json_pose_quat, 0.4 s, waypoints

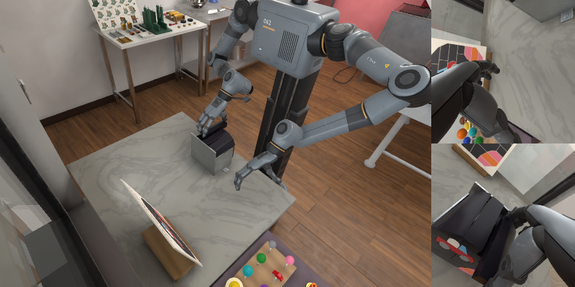R 399 -54 152, 1 -4 -100, 100 1 1, 96, tips 16 -17 119, 30 117 118, 6 114 121, -18 106 121. L 474 269 131, 22 43 -88, -77 63 12, 96, tips 16 31 111, 31 -124 111, 6 -125 113, -20 -125 109. Base. Camera 991 535 854, -52 -50 -69, -73 68 6
{"right": {"position": [0.399, -0.054, 0.152], "rotation": [0.019, 0.705, 0.709, -0.010], "gripper": 0.096, "thumb": [0.016, -0.017, 0.119], "index": [0.030, 0.117, 0.118], "middle": [0.006, 0.114, 0.121], "ring": [-0.018, 0.106, 0.121]}, "left": {"position": [0.474, 0.269, 0.131], "rotation": [0.193, -0.399, 0.883, 0.155], "gripper": 0.096, "thumb": [0.016, 0.031, 0.111], "index": [0.031, -0.124, 0.111], "middle": [0.006, -0.125, 0.113], "ring": [-0.020, -0.125, 0.109]}, "base": [0.000, 0.000, 0.000]}

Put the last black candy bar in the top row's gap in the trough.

{"right": {"position": [0.402, -0.048, 0.143], "rotation": [0.022, 0.702, 0.712, -0.005], "thumb": [0.018, 0.006, 0.124], "index": [0.029, 0.097, 0.125], "middle": [0.006, 0.102, 0.124]}, "left": {"rotation": [0.195, -0.400, 0.883, 0.152], "thumb": [0.017, 0.030, 0.111]}, "base": [0.001, 0.000, 0.000]}
